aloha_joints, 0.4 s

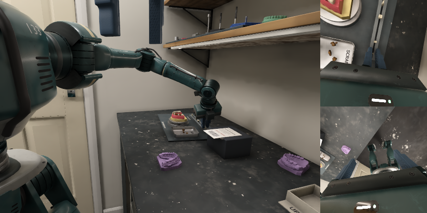R joints 128 7 -89 86 -52 97 -98, 350 46 374, 0 0 -100, 0 -100 0, 110. L joints 87 83 -108 82 65 -77 129, 364 653 38, -11 45 -89, 86 49 15, 10. Torso joints 384. Base. Camera 482 -192 340, -37 90 -25, 92 38 1
[1.517, 1.449, -1.888, 1.434, 1.138, -1.339, 2.250, 0.09, 2.239, 0.118, -1.555, 1.504, -0.913, 1.697, -1.707, 1.00, 0.384, 0.000, 0.000, 0.000]

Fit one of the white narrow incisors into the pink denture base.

[1.513, 1.446, -1.890, 1.431, 1.139, -1.334, 2.252, 0.06, 2.239, 0.118, -1.555, 1.504, -0.913, 1.697, -1.707, 1.00, 0.384, 0.000, 0.000, 0.000]
